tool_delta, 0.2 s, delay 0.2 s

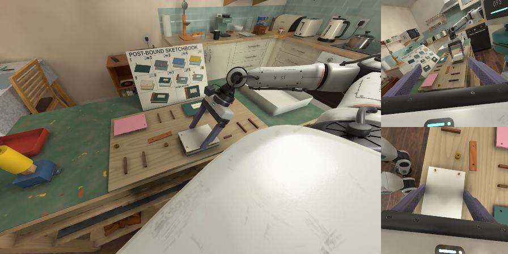R 31 407 343, -45 87 -19, -38 0 93, 105. L -399 209 45, 74 7 67, 63 27 -73, 128. Base. Head -45 46. Camera 460, 0 72 69, 100 0 0

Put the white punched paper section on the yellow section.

R497500506500500500517 L500500500500500500500 B500500500 E501500
